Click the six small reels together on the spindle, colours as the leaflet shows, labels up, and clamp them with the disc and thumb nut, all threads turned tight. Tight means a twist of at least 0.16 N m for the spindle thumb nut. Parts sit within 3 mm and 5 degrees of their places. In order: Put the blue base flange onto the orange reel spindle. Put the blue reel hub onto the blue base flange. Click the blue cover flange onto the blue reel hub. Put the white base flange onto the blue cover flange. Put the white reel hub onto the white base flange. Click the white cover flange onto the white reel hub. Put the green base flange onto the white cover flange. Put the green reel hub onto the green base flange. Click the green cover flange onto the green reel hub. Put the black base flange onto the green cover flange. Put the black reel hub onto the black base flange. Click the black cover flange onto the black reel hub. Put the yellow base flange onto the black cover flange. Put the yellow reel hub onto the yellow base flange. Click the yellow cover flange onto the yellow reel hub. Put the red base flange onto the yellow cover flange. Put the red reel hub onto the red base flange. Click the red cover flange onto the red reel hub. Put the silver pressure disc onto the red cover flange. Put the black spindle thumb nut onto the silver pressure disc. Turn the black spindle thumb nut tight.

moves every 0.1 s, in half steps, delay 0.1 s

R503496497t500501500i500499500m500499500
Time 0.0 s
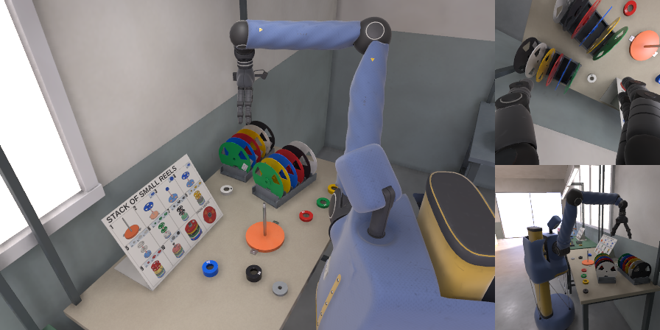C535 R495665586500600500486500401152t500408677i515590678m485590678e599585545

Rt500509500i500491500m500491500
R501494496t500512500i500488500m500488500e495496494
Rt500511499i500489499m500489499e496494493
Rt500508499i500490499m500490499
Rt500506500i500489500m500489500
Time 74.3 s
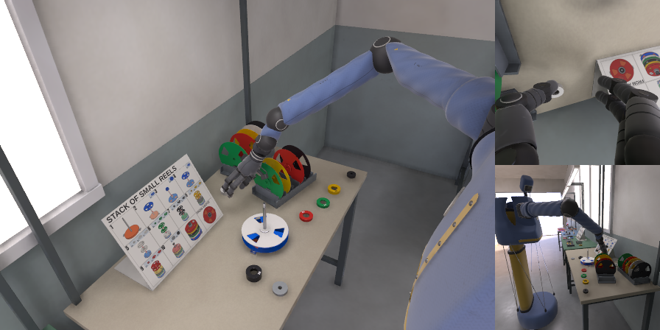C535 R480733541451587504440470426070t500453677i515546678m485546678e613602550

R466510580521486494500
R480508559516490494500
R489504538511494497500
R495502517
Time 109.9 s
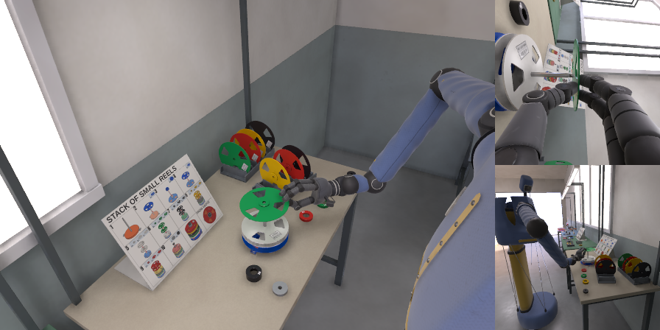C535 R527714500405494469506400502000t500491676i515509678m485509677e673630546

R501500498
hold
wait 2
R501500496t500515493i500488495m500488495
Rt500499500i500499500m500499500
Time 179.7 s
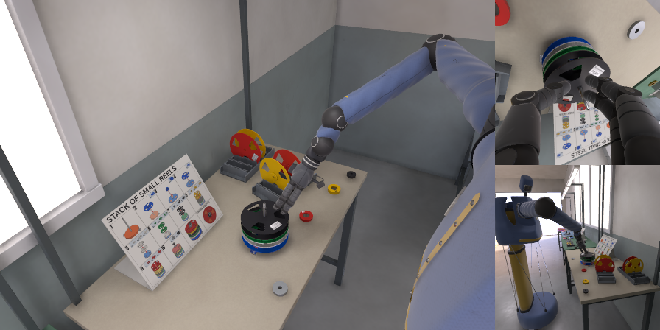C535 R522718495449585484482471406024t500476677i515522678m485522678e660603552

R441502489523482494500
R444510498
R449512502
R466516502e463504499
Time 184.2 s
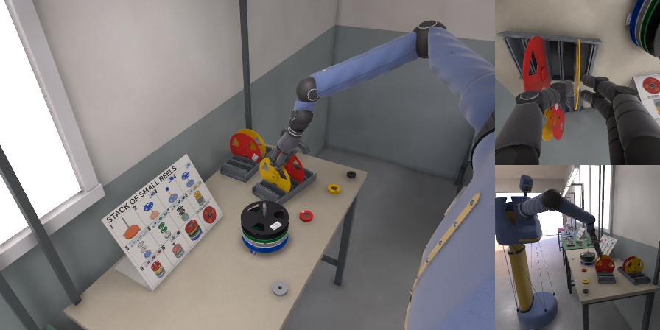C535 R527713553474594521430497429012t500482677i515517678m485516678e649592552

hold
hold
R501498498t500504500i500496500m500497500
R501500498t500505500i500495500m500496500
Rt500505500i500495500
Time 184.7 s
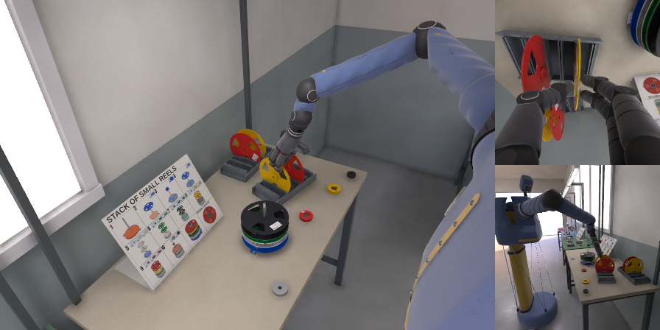C535 R527713553474594522430497429010t500483677i515516678m485516678e649592552

Rt500505500i500495500m500496500
Rt500505500i500495500m500496500
Rt500502500i500495500m500496500
Rt500505498i500496498m500497499
R501494496t500517492i500488494m500489495
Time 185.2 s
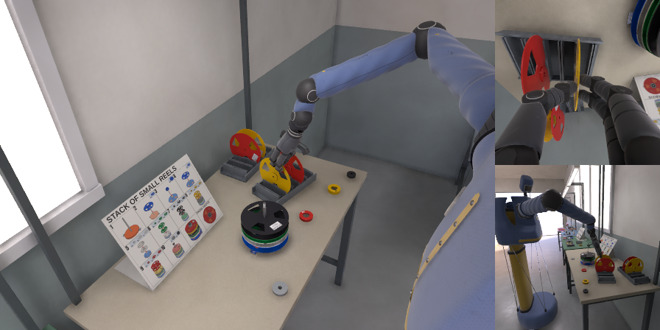C535 R527714553474594522430497429000t500488677i515510679m485511678e649592552

R504478495t500527484i500480489m500481490
R504454493t500529482i500477488m500479489
R508428488t500529483m500478489
R511408483e526468495
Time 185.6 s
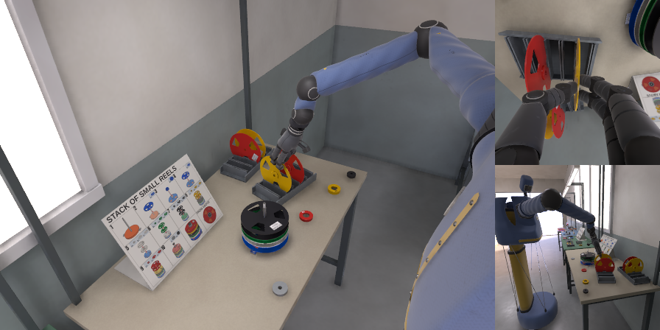C535 R527710553473594522430496429000t500491676i515509678m485509677e650591552

R517388478e527460493
R519376479e531462493
R517382478e525468493
R515400479500502500500e521474494
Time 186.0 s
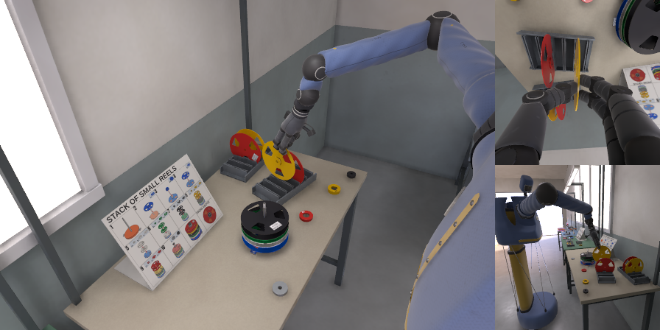C535 R530688549473594522430496429000t500491676i515509678m485509677e657583551

R509430478494502505500e531490495
R506458475488502511500e552510495
R503488463476502524500e584540490
R502504452466502538500e618566481
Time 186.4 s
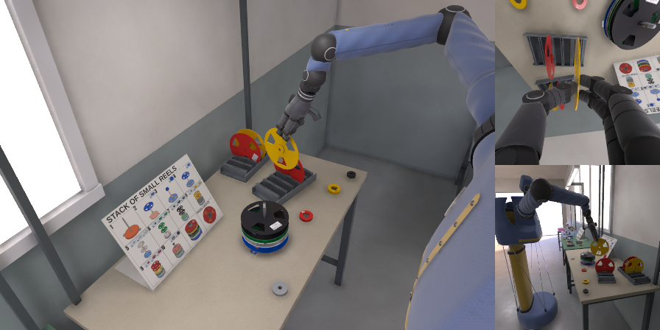C535 R532673545469593518429490430000t500491676i515509678m485509677e664581550

R502518446461502547500e638574470
R499524441457502552500
R496528438454504555500
R495530440456504556500
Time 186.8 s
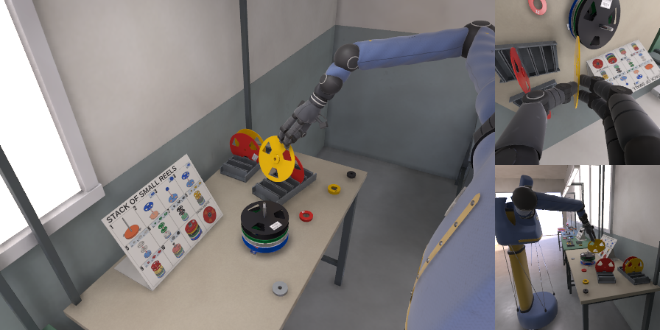C535 R531676533443582496436453439000t500491676i515509678m485509677e687594545

R496532443459502553500
R498534443460502551500
R498538445460502549500
R500544446463502545500
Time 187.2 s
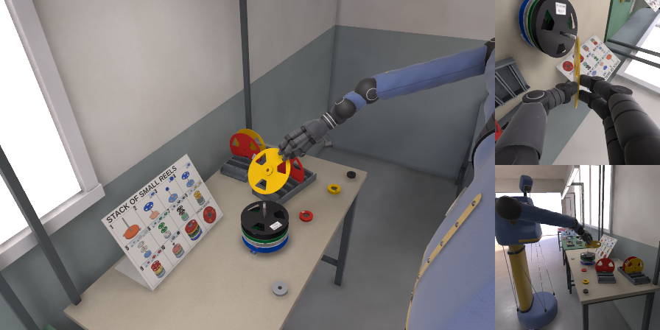C535 R529683521418553478458418460000t500491676i515509678m485509677e703603538

R498546443467502542500
R497546447470502539500
R498548449471502535500e412532534
R498552451473502534500e392542539
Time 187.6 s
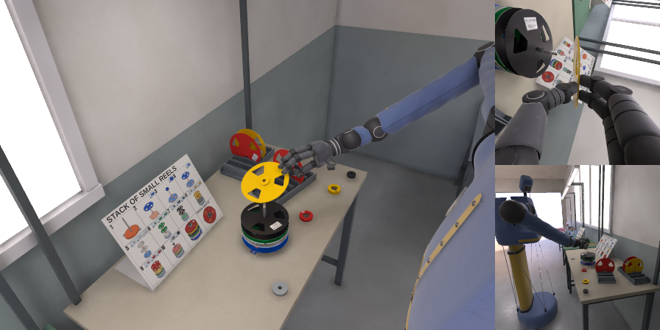C535 R528691510407522470483403483000t500491676i515509678m485510677e698608541

R499554456476500530500e386560533
R499560462480500523500e399572522
R501554475489502516500e434566510
R502542486e466552500
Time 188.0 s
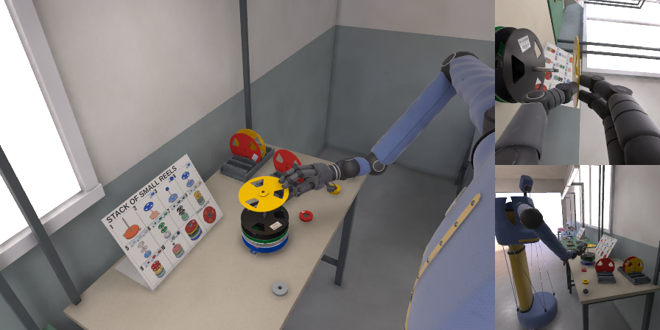C535 R527702502405498468502400500000t500491676i515509678m485510677e677618547

R504524495e490530497
Rt500527484
hold
hold
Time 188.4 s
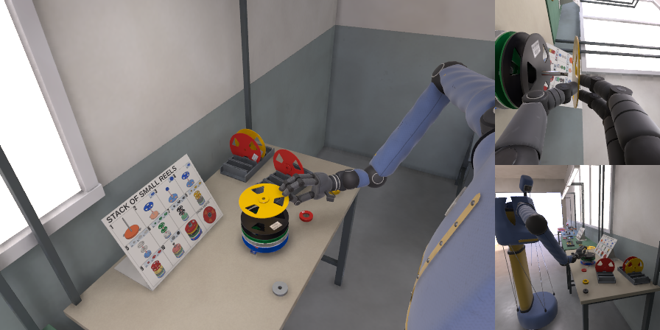C535 R527708500405495469505400501000t500491676i515509678m485510677e673625547

hold
hold
hold
R502508499
R504518501e497518497
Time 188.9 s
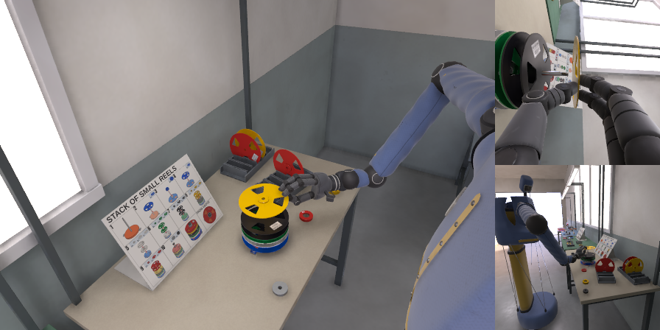C535 R527708501405495469505400501000t500491676i515509678m485510677e673625547

R504522501e499524496
R502520499e501520496
R501516498e499522496
R501514498e499520496
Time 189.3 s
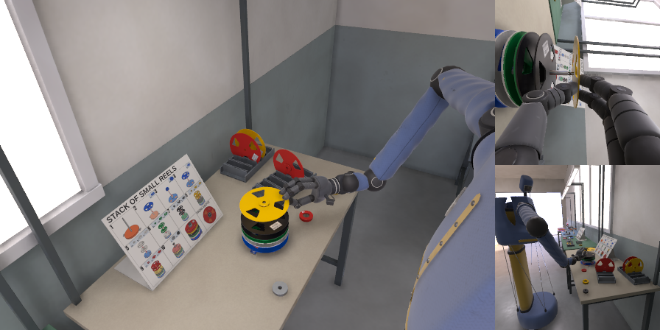C535 R528713501405495469505400501000t500491676i515509678m485510677e673628546

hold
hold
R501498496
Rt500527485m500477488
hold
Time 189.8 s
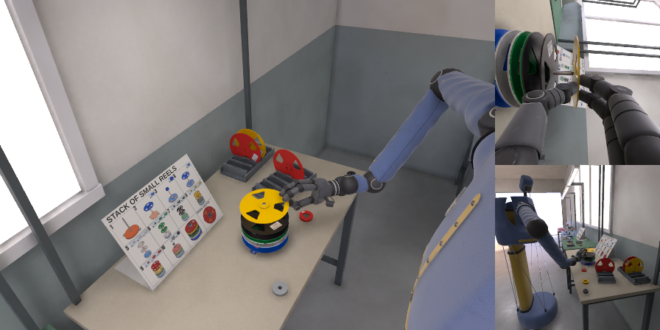C535 R528715501405495469505400501000t500491676i515509678m485510677e673630546

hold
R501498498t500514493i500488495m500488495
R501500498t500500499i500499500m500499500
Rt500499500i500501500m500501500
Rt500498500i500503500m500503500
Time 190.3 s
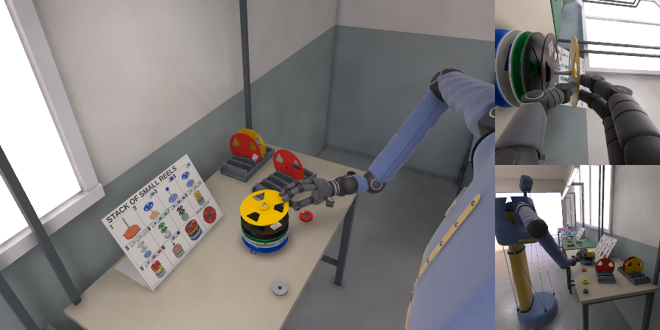C535 R528716501405495469505400501000t500490676i515510678m485510678e673631546

Rt500497499i500503499m500503499
Rt500492500i500508499m500508499
Rt500491500i500507500m500507500
R501498496501500498500t500494501
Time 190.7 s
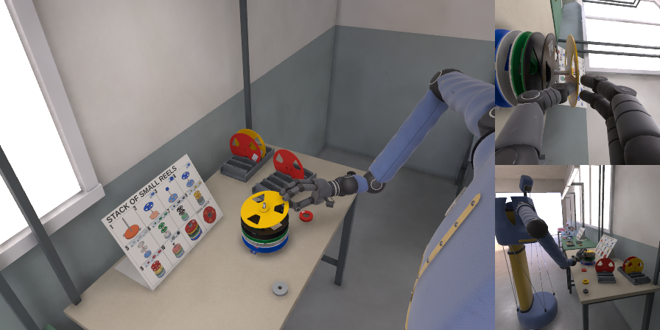C535 R528716501405495469505400501010t500483676i515516677m485516677e673631546

R497498495503500489500
R495500494507500475500
R492502493511500462500
R492504491516500453500
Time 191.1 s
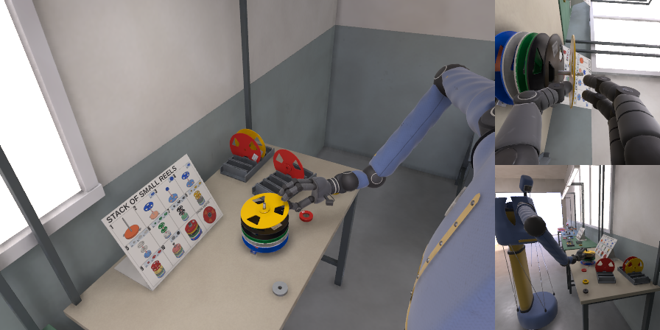C535 R527717501405504469497400499018t500479677i515519678m485519678e676627546

R490506491518498447500
R490510491519498445500
R495508496514498454500
R504504499509498469500
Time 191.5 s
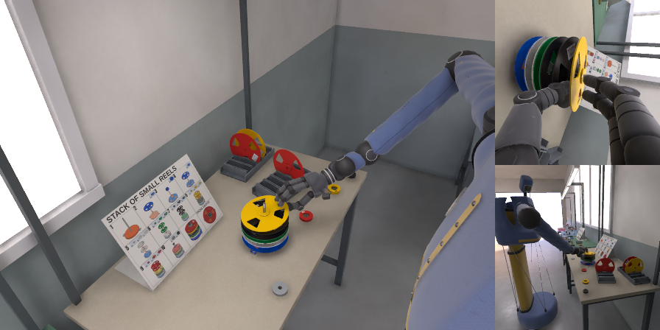C535 R525720499414543472459410487018t500479677i515519678m485520678e682615546

R514500502505500483500
R522500504
R522506504
R518512501
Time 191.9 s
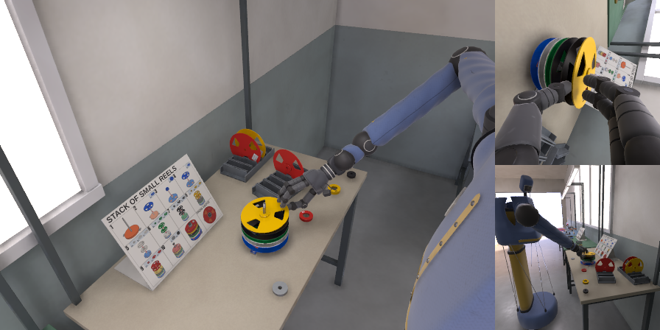C535 R528722501419553474450415484018t500479677i515519678m485520678e684612545

R515516500
R514520502e498502499
R514524502t500495501
R510520501t500497501
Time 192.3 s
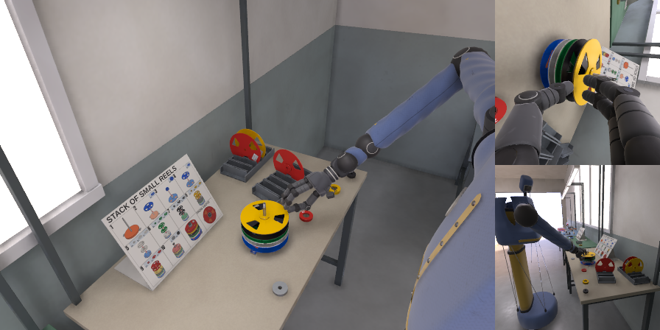C535 R532726502419553474449415484016t500480676i515519678m485520678e685612545

R509512498
hold
hold
hold
